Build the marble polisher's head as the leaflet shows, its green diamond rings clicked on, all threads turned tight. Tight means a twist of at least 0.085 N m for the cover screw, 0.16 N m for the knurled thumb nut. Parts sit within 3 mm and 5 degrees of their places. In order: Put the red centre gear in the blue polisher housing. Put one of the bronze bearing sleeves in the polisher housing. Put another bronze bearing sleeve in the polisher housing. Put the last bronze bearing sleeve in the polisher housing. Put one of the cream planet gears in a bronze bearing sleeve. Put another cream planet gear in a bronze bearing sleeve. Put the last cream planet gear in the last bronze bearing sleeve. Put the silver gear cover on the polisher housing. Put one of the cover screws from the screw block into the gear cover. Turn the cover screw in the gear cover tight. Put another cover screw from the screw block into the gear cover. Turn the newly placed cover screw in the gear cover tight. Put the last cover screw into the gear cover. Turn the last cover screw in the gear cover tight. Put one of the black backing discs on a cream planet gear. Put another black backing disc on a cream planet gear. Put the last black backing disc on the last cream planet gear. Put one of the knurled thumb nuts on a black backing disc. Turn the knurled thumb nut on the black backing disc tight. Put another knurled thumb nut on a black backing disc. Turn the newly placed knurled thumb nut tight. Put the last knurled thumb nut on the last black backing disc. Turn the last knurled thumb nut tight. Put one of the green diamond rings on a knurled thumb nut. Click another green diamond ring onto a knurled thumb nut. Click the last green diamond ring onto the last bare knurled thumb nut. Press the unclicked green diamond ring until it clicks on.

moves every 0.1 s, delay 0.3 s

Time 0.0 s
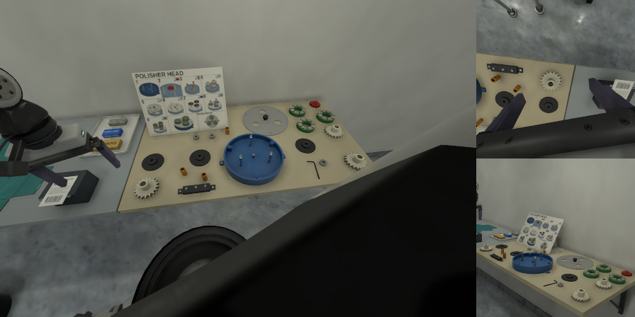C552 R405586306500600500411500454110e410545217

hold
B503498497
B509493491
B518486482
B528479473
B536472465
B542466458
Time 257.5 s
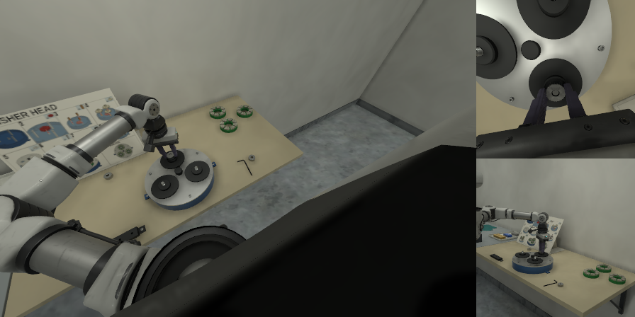C552 R429627354500600500401500487030e402567267

hold
R500500499500499500510
hold
hold
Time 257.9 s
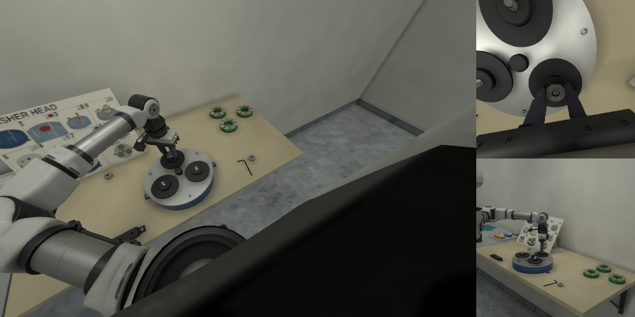C552 R429627354500600501401500516030e402568267

hold
hold
R500500501500500500500
R500500501500497500500
R500500500500479500500
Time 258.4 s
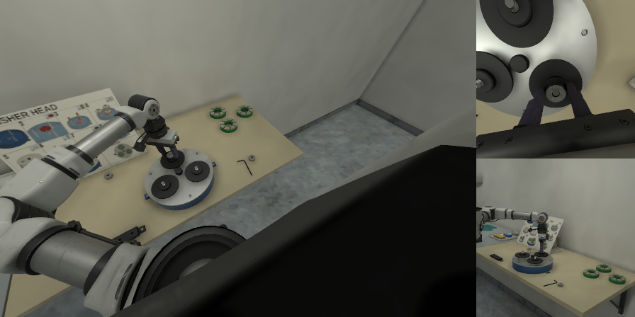C552 R429627354500600501401500516040e402568267

R500500500500459500500
R500500500500450500500
R500500500500448500500e500499500
R500500500500448500500
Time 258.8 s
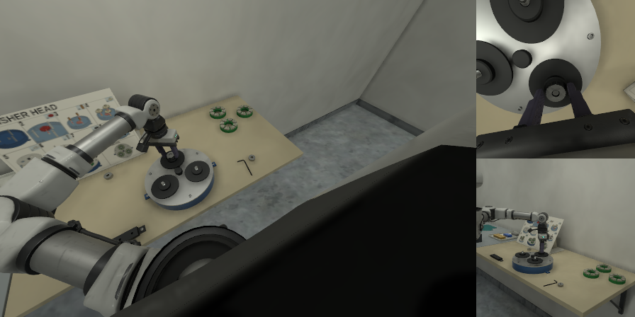C552 R429627354500600500400500504040e402568267

R500500500500448500500
R500500500500448500500
R500500500500448499500
R500500500500448499500
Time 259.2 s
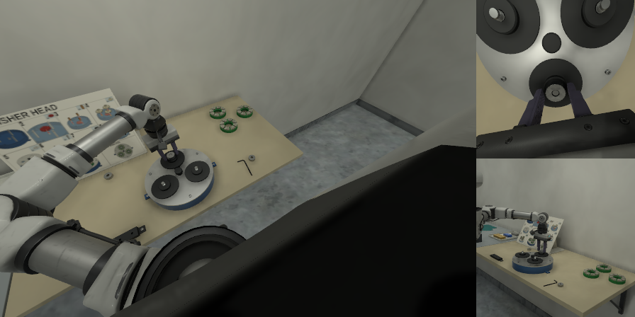C552 R429627354499600500431500428040e402567267

R500500500500448500500
R500500500500448500500
R500500499500448500500
R500500499500447500500
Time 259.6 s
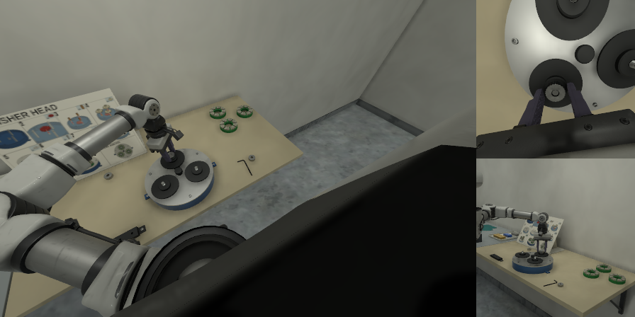C552 R429627354500600500491500400040e403565267

R500500500500448500500
R500500501500448500500
R500500500500448500500
R501500500500448500500
